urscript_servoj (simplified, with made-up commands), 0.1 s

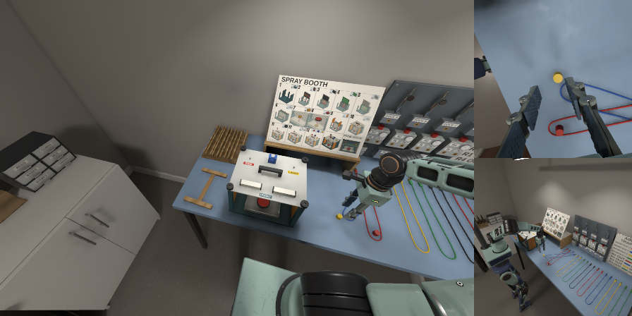R joints 80 57 68 121 -67 57 -62, 393 -185 98, -1 1 -100, 100 -1 -1, 43. Torso joints 438. Base. Head 15 49. Camera -5 156 732, 64 18 -75, 27 -96 0
servoj([1.3936, 0.9895, 1.1847, 2.1048, -1.1724, 0.9918, -1.0905])
rq_move(175)
set_torso([0.438])
set_base([0.000, 0.000, 0.0000])
set_head([0.2689, 0.8485])

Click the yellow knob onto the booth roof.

servoj([1.3462, 1.0316, 1.1193, 2.0811, -1.2338, 0.9560, -1.0666])
